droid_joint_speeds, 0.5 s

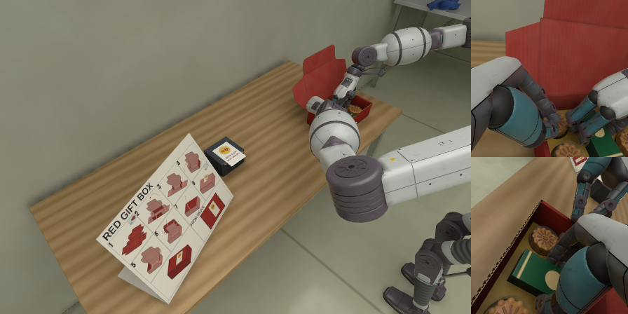R joints 85 34 -85 88 96 -51 -46, 687 -2 825, 0 0 -100, 1 100 0, 44, tips 21 26 153, 29 90 154, 6 91 154. L joints 78 58 -85 109 42 -23 86, 689 115 882, 1 -67 -74, -100 0 -1, 0, tips 21 -50 153, 30 -65 155, 6 -61 152. Torso joints 499. Base. Camera 144 1055 1697, 54 -43 -72, -65 -76 -4

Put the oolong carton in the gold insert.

[0.00, 0.00, 0.00, 0.00, 0.00, 0.00, 0.00, 0.56, -0.005, -0.048, 0.006, 0.000, 0.034, 0.005, 0.000, 0.019, 0.003, 0.00, 0.00, 0.00, 0.00, 0.00, 0.00, 0.00, 1.00, 0.000, 0.000, 0.000, 0.000, 0.000, 0.000, 0.000, 0.000, 0.000, 0.000, 0.000, 0.000, 0.000]
